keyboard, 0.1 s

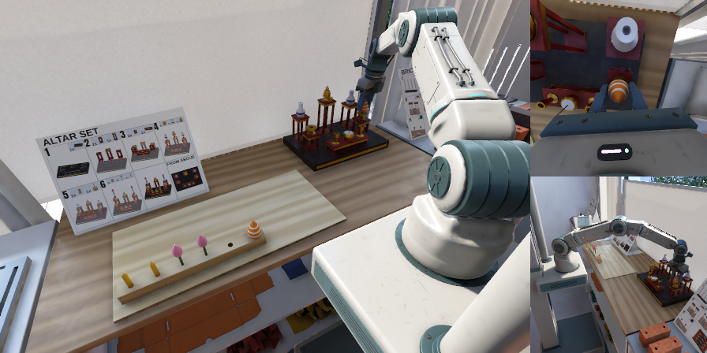R 379 435 1029, -9 99 12, 82 0 57, 37. Base. Camera 587, -4 60 80, 100 6 0

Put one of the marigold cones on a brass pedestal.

> f2 x2
